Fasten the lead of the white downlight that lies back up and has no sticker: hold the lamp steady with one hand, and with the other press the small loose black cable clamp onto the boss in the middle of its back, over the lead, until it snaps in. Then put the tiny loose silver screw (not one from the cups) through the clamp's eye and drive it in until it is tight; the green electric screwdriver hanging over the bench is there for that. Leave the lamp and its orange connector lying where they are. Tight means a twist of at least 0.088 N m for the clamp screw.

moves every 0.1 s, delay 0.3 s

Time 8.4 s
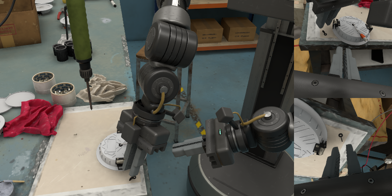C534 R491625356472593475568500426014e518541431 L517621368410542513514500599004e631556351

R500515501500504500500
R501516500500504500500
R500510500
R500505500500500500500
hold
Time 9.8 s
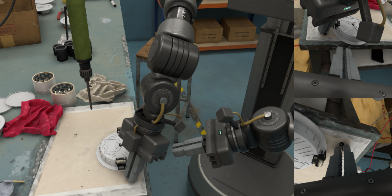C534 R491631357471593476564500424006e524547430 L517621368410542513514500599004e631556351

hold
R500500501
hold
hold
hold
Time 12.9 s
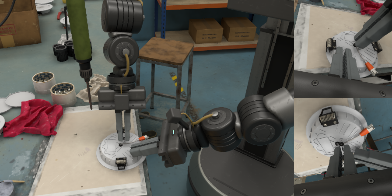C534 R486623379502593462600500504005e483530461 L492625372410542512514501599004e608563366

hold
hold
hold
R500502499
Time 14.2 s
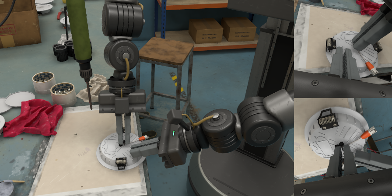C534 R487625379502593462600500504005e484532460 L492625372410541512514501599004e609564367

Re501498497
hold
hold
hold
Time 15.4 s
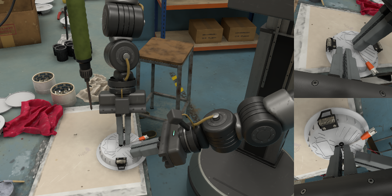C534 R487625379502593462600500505005e484531460 L492625372410541512514501599004e608564367

R500501499
hold
hold
hold
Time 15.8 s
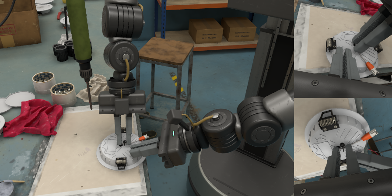C534 R486626379502593462600500505012e484531460 L492625372410541512514501599004e608564367

hold
hold
R500501499
hold
R500501499
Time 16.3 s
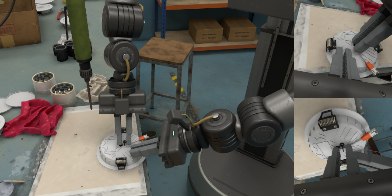C534 R486626379502593462600500504012e484531460 L492625372410541512514501599004e608564367

hold
hold
hold
R500493499
R499484501500502500500
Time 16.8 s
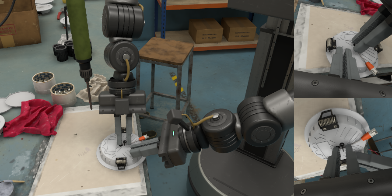C534 R487626379502593462600500504012e484531460 L492625372410541512514501599004e608564367

R493480512497513499500
R485483523494525497504
R475490527496533493500
R468498525500536489500e488501523
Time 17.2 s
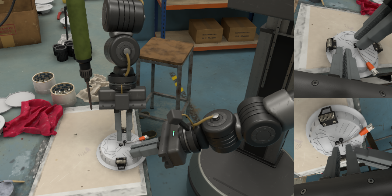C534 R486621380500592462600500501012e483529460 L492625372410541512514501599004e608564367

R466505519505537486500e497503506
R465508514509537484500
R467509509511536484500
R469510507511536485500
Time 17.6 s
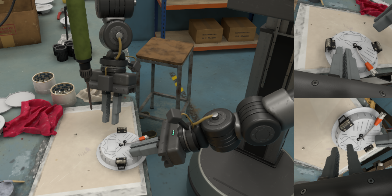C534 R475618391492592461588488453016e476528473 L491625372410541512514501599004e608564367

R473509503509535487500
R477509501508532490500
R482512500506525493500
R487516500504516496500
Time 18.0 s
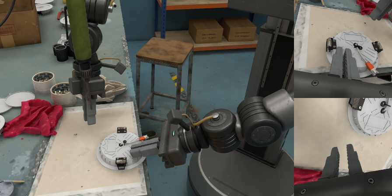C534 R460622395499598480540482410016e481534463 L492625372410541512514501599004e608564367

R492516500502508498500
R496513499
R498508500
R499503500500500501500
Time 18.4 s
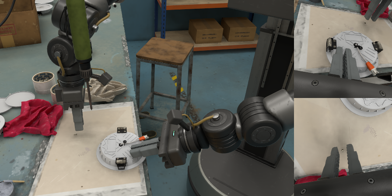C534 R455627395502599486514486402016e491541452 L492625372410541512514501599004e608564367

R499501499
hold
hold
R500504500500500500496
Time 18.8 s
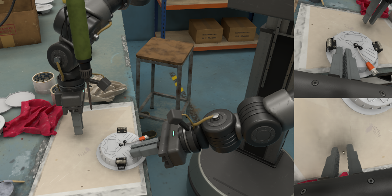C534 R454630396502599487513486402016e495544449 L492625372410541512514501599004e608564367

R499507500
R499508500
R500507499
hold
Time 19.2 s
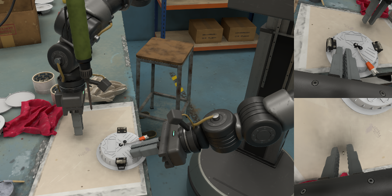C534 R454631395502599486513486402012e496545448 L492625372410541512514501599004e608564367

hold
hold
R499502499499500500496
hold
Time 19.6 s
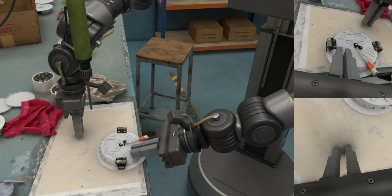C534 R454632395502599487513486402012e496547448 L492625372410541512514501599004e608564367

R499502499500500500497
R500502500500500500497
hold
hold
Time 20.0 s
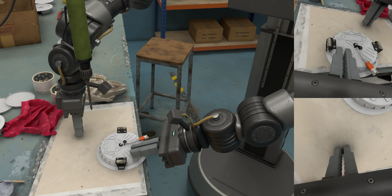C534 R454632395502599486513486402005e496547448 L492625372410541512514501599004e608564367

R499501500
R499501500501500500504
hold
R499501499500500500500
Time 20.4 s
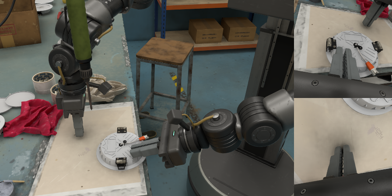C534 R454632395501599486513485402004e495546449 L492625372410541512514501599004e608564367

hold
hold
hold
R500492500
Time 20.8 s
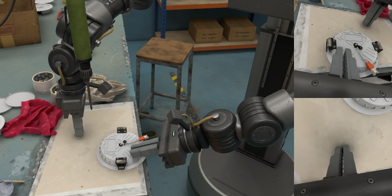C534 R454632395502599486513486402004e496547448 L492625372410541512514501599004e608564367

R500484500500498500500
R501482499497490503500e471481527
R503484497494480507500
R503485495491470512500
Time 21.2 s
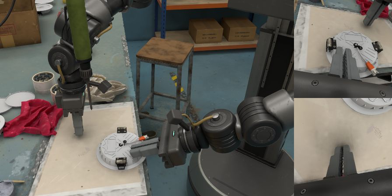C534 R454629395501599486514486402004e494544449 L492625372410541512514501599004e608564367

R505490495491464515500
R507493495491462518500
R507494494492462520500
R507494494493463521500e488489523
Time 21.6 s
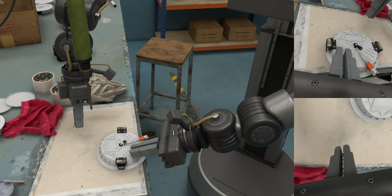C534 R455624394494597476548482414004e482538463 L491625372410541512514501599004e609564367

R507494494494464523500
R508493494493465526500
R509493494492466527500
R509492493493467530500
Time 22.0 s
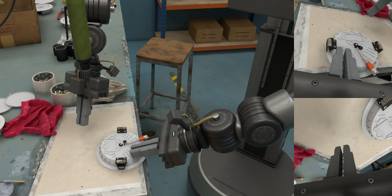C534 R458620392483590459590496456004e475534476 L492625372410541512514501599004e608564367

R510492493493468532500e494499515
R512492493493469533500e495506516
R514492492492470534500e495519519
R514492493493471535500e496525519
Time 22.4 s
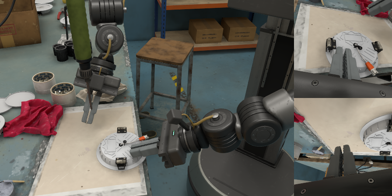C534 R463616389472572437591541507004e471532485 L491625372410541512514501599004e608564367

R514494494494472536500e498526515
R514496493495473536500e500524511
R514498494497474536500e501522509
R513499494498475536500e502521507
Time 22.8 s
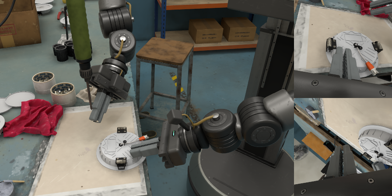C534 R469613386471553420556577531004e469538491 L492625372410541512514501599004e609564367

R512500495499476536500e502517504
R512502496499476537500e502515505
R512503496499477537500e502511502
R511503496499478537500e502510502
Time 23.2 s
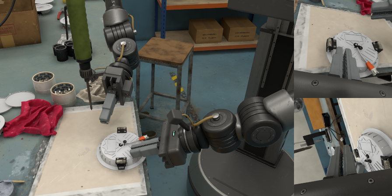C534 R475612384482535408487592538004e470549495 L492625372410541512514501599004e609564367

R511503496498478537500e502507500
R510504497497477538500e502506499
R511505498496477538500e502504497
R511506498495478537500e503507497
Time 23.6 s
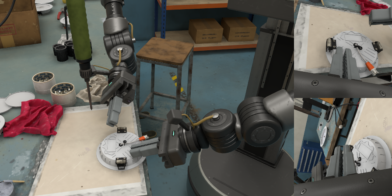C534 R480613382496527404431569522004e470554496 L492625372410541512514501599004e609564367

R510506498493479536500e503507496
R508509498493483530500e504511496
R506512499495488521500e505514496
R503513499497493511500
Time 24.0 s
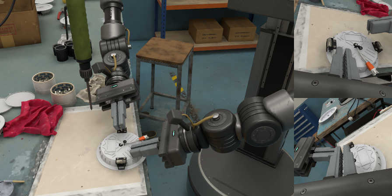C534 R484615382512523404404528494004e471555495 L492625372410541512514501599004e609564367

R501512500
R500508500500500501500
hold
hold
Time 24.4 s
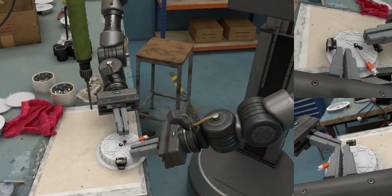C534 R487620382522521405402500478004e474561493 L492625372410541512514501599004e608564367

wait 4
R498501500
hold
hold
R500500499
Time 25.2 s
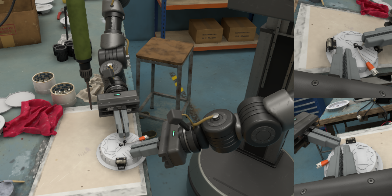C534 R487621382521522405402500478004e474562493 L492625372410541512514501599004e608564367

hold
R501501499
R501502499
R501503498
hold
R500503499
